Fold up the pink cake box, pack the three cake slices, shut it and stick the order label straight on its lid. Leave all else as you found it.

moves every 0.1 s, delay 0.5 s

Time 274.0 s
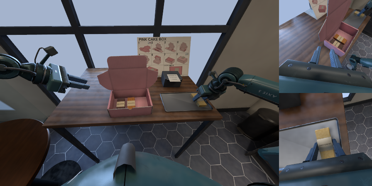C541 R590600349497595532600500509046e629544267 L441561336557565550555515418030e367531246 E494542

R500500500500500500508
hold
R500500500500500500508
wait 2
R499487500
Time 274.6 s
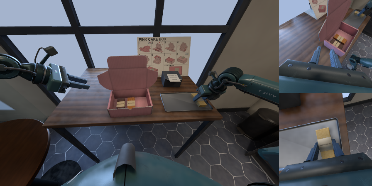C541 R590600350497595532600500509042e629544267 L441561336557565550555515418030e367531246 E494542

R496475500
R483470499e498494508
R469471497
R458472497
R452476497
R448482496
R444487495
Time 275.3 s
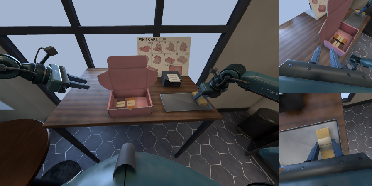C541 R589594349497595532600500509040e629543267 L441561336557565550555515418030e367531246 E494542

R441492495e471501540
R438495495e466501541
R437497495500499500500e460500541
R437498495
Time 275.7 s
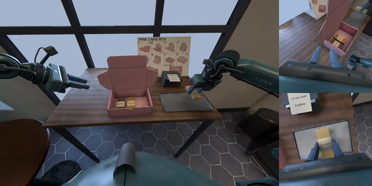C541 R572582348497595532600500509040e625543277 L441561336557565550555515418030e367531246 E494542

R439499495
R441500494499500501500
R444502494
R450504495
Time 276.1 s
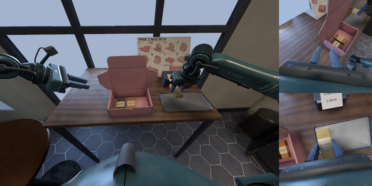C541 R549578346498595532600499509040e612544295 L441561336557565550555515418030e367531246 E494542

R466505497
R483505499
R494504499
hold
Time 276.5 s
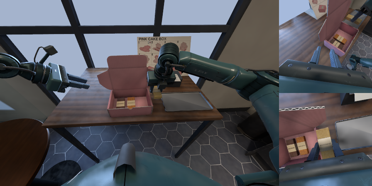C541 R519577344498595532600499509040e591543310 L441560336557565550555515418030e367531246 E494542

hold
hold
R502516500
R502532500
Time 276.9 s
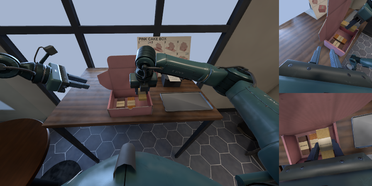C541 R503579342497595532600500509040e577544316 L441560336557565550555515418030e367531246 E494542

R502538499
R501536499
R500526500
R500515500
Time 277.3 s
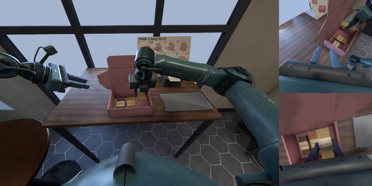C541 R502580342497595532600500509040e577544316 L441560336557565550555515418030e367531246 E494542

R500508500
R500504500500500500510
R500502500500500500509
hold
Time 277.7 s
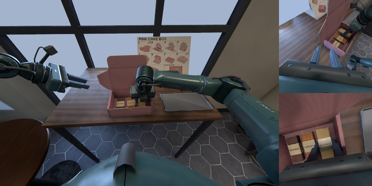C541 R503597342497595532600500509040e579552314 L441560336557565550555515418030e367531246 E494542

hold
hold
hold
R500485500 L502495501490494490500
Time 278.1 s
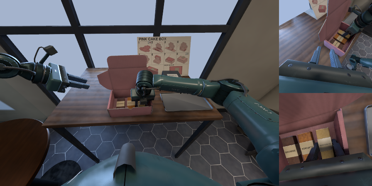C541 R503600342497595532600500509048e579554314 L441560336557565550555515418030e367531246 E494542

R501468500 L505490502480488480500
R502455501500498501500 L506487503476485476500
R506450501500495502500 L506488503476485477500
R516451503501486507500 L506488503477486477500e501498504
R528457506501477513500 L506488503477486477500e501497503
R538467509503470517500 L506488503476486478500
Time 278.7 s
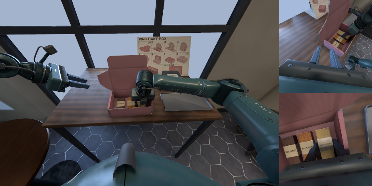C541 R503598342497595532600500509049e579553314 L442559336559564549559506420030e367530246 E494542

R542476511506466519497 L506490504476487479500
R540484514509467520500 L505492506477490482500
R537491517510469520500 L505493507478492484500
R531496522513470521500 L505493507478493485500
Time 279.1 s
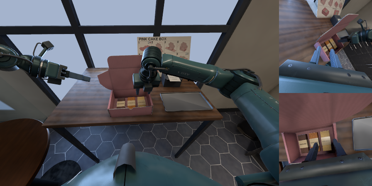C541 R507577343489594532598505520049e585545313 L444554337572557541568457441030e368530249 E494542

R520499533518471524500e497536492 L505494508475494484500
R511503540521473525500e473550510 L505494509474495484500
R503507538519476523500e463540519 L505495510476495486500
R497507534517480520500e460522525 L505495508479495488500
